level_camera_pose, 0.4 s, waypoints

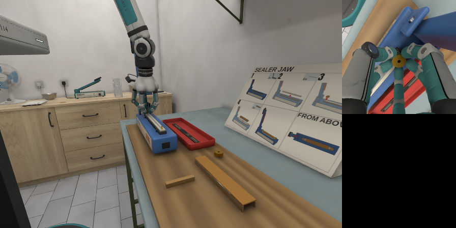R -113 161 713, -7 98 19, 99 5 9, 24, tips 0 -20 146, 19 -6 146, 12 16 146, -12 16 145, -18 -6 146. Camera 266, -1 25 97, 100 4 0
R472540428493598519599505509024t500500500i500500500m500500500r500500500l500500500

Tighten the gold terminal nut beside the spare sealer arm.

R472540428493598519561489578029t500497500i503499500m502502500r499502499l497499500
